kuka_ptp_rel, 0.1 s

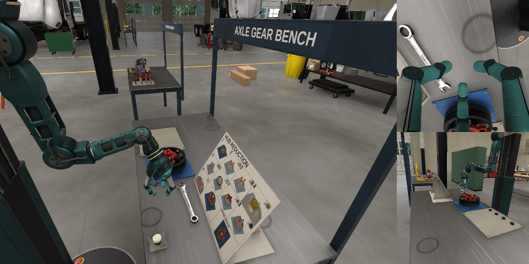R joints -2 -1 103 -30 -76 -130, 422 -42 100, 0 1 -100, -67 74 1, 41, tips 0 -29 153, 25 14 152, -25 14 153. Torso joints 842. Base. Camera 381 -666 708, 26 84 -49, 96 -28 2

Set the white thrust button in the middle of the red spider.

PTP_REL {A1 4.40, A2 -0.76, A3 0.15, A4 2.05, A5 2.48, A6 -3.76}
GRIP(41.5)
